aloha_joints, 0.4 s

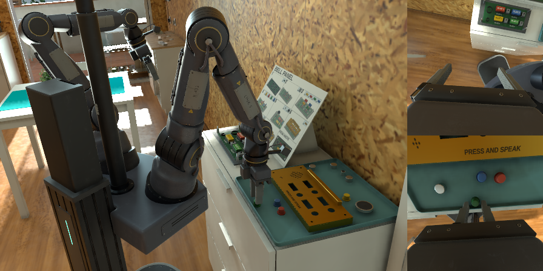R joints -9 3 -54 141 -29 26 15, 204 -361 851, 0 0 -100, -57 -82 0, 29. L joints 1 -15 13 111 -11 72 -19, 335 212 1124, 27 -15 -95, -50 -86 0, 110. Torso joints 486. Base. Camera -556 -874 1493, 66 62 -43, 66 -75 -7
[0.018, -0.269, 0.223, 1.929, -0.187, 1.249, -0.333, 1.00, -0.160, 0.047, -0.939, 2.464, -0.503, 0.450, 0.263, 0.26, 0.486, 0.000, 0.000, 0.000]

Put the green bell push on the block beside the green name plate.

[0.019, -0.269, 0.223, 1.929, -0.186, 1.249, -0.333, 1.00, -0.098, 0.128, -0.922, 2.470, -0.399, 0.361, 0.153, 0.26, 0.486, 0.000, 0.000, 0.000]
